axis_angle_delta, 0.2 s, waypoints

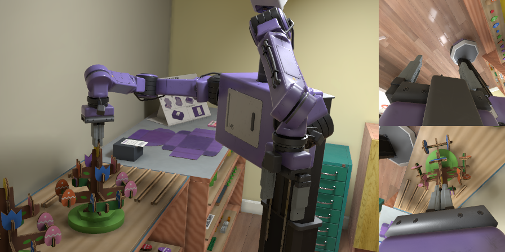R 530 -230 1076, 0 -1 -100, 100 3 0, 5. L 333 484 1149, 0 0 -100, 0 -100 0, 94. Base. Camera 922 1194 1560, -44 -86 -27, -90 44 6

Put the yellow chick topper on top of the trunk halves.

right position: 0.0 -0.1 -0.9; rotation: 0.50 0.87 0.01 0.5; gripper: 0.0
left position: 0.0 0.0 0.0
base: 0.0 0.0 0.0
